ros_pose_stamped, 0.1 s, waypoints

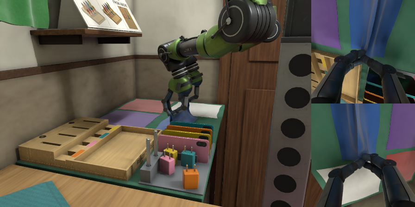R 311 -116 84, 27 4 -96, 95 16 27, 0, tips 0 -5 141, 12 5 144, -12 5 144. L 289 79 83, 27 4 -96, -95 -16 -27, 0, tips 0 2 141, 12 -2 147, -12 -8 143. Base. Camera -75 903 350, 45 -86 -25, -88 -47 -1
right_pose: {position: {x: 0.3111, y: -0.1156, z: 0.0837}, orientation: {x: 0.641, y: 0.755, z: 0.104, w: 0.089}}
right_gripper: {position: 0.0000}
right_thumb: {thumb_x: 0.0000, thumb_y: -0.0045, thumb_z: 0.1406}
right_index: {index_x: 0.0115, index_y: 0.0053, index_z: 0.1440}
right_middle: {middle_x: -0.0115, middle_y: 0.0054, middle_z: 0.1442}
left_pose: {position: {x: 0.2894, y: 0.0793, z: 0.0826}, orientation: {x: -0.755, y: 0.641, z: -0.087, w: 0.104}}
left_gripper: {position: 0.0000}
left_thumb: {thumb_x: 0.0000, thumb_y: 0.0018, thumb_z: 0.1409}
left_index: {index_x: 0.0115, index_y: -0.0025, index_z: 0.1471}
left_middle: {middle_x: -0.0115, middle_y: -0.0079, middle_z: 0.1430}
base: {forward: 0.0000, left: 0.0000, turn_left: 0.000}

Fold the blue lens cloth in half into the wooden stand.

right_pose: {position: {x: 0.3192, y: -0.1112, z: 0.1006}, orientation: {x: 0.638, y: 0.751, z: 0.129, w: 0.109}}
right_thumb: {thumb_x: 0.0000, thumb_y: 0.0107, thumb_z: 0.1324}
right_index: {index_x: 0.0115, index_y: -0.0084, index_z: 0.1368}
right_middle: {middle_x: -0.0115, middle_y: -0.0089, middle_z: 0.1366}
left_pose: {position: {x: 0.2927, y: 0.0818, z: 0.0994}, orientation: {x: -0.756, y: 0.642, z: -0.083, w: 0.100}}
left_thumb: {thumb_x: 0.0000, thumb_y: -0.0151, thumb_z: 0.1308}
left_index: {index_x: 0.0115, index_y: 0.0200, index_z: 0.1346}
left_middle: {middle_x: -0.0115, middle_y: 0.0016, middle_z: 0.1387}
base: {forward: 0.0000, left: 0.0001, turn_left: 0.001}
